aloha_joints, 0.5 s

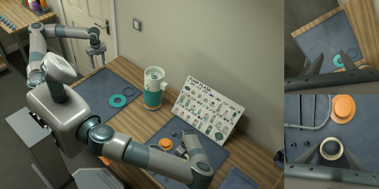R joints 77 68 -108 109 74 -64 -43, 485 -434 32, 0 0 -100, 100 -2 0, 102. L joints 104 64 -105 112 94 -85 119, 540 385 257, 0 0 -100, 95 -31 0, 64. Torso joints 784. Base. Camera -221 -744 1393, 50 46 -73, 69 -72 1
[1.808, 1.113, -1.830, 1.954, 1.648, -1.488, 2.084, 0.50, 1.346, 1.191, -1.882, 1.909, 1.298, -1.114, -0.755, 0.80, 0.784, 0.000, 0.000, 0.000]

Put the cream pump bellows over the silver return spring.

[1.808, 1.113, -1.830, 1.954, 1.648, -1.488, 2.084, 0.50, 1.346, 1.191, -1.882, 1.909, 1.298, -1.114, -0.755, 0.75, 0.784, 0.000, 0.000, 0.000]
